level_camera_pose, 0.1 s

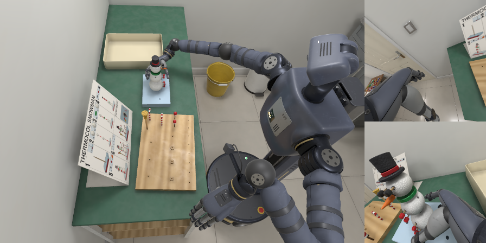R -67 992 939, 5 52 -85, -100 0 -6, 96, tips 15 -12 123, 24 104 125, 6 106 125, -10 40 66, -21 39 60. L 139 740 170, 0 100 0, 88 0 48, 96, tips 15 12 123, 21 -106 124, 4 -106 125, -13 -107 122, -28 -104 102. Base. Camera 1090, 6 84 54, 100 -7 0
R483748485505552415400500494096t500500500i500500500m500500500r500500500l500500500 L535685292500600500588500548096t500500500i500500500m500500500r500500500l500500500 B500500500

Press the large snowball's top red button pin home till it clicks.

R483751480505552415400500494092t500510502i500497500m500496500
